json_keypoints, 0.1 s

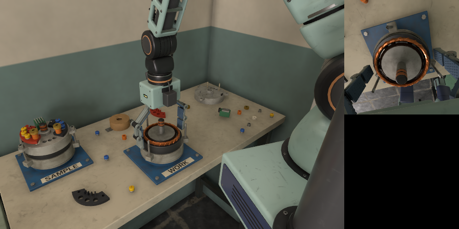R 384 203 70, 0 0 -100, 38 -93 0, 138. Base. Camera -203 349 513, 82 -25 -52, -29 -96 0
{"arm": {"points": [384.2, 202.9, 189.7, 354.2, 275.7, 69.6, 414.2, 129.5, 69.9]}, "base": [0.0, 0.0, 0.000]}

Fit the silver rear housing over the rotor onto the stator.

{"arm": {"points": [383.9, 202.9, 216.7, 354.1, 275.7, 96.4, 414.1, 129.6, 96.9]}, "base": [-0.1, 0.0, 0.000]}
